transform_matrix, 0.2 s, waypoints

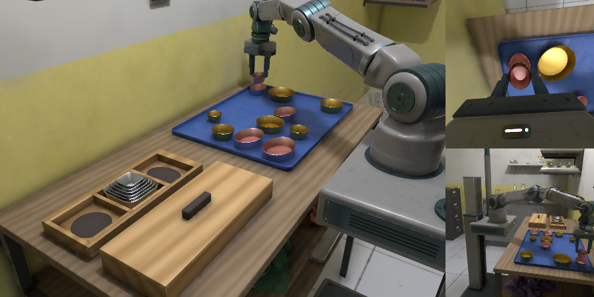R 667 -389 88, 0 0 -100, -100 -2 0, 48. Base. Camera -45 866 540, 50 -72 -48, -82 -57 0
matrix: 0.021 -1.000 0.001 0.667 -1.000 -0.021 -0.001 -0.389 0.001 -0.001 -1.000 0.088; gripper: 0.048
base: 0.000 0.000 0.000

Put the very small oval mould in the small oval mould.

matrix: 0.028 -1.000 0.004 0.667 -1.000 -0.028 -0.002 -0.389 0.002 -0.004 -1.000 0.054; gripper: 0.041
base: 0.000 0.000 -0.001
